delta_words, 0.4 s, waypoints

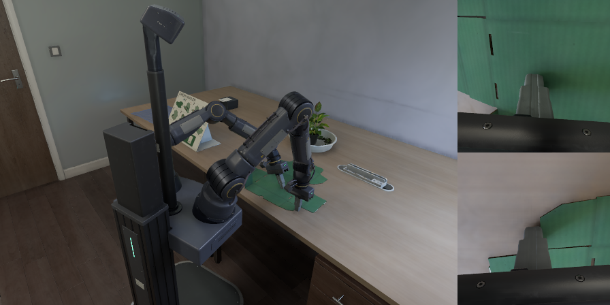R 307 835 1061, 0 100 0, -71 0 70, 0. L 268 833 1229, 32 88 -36, -57 48 67, 0. Base. Camera 848, 0 46 89, 100 0 0

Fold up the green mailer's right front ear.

R left 7 up 26 away 8 tipaway 0 L left 1 down 13 near 2 tipleft 1 B500500500
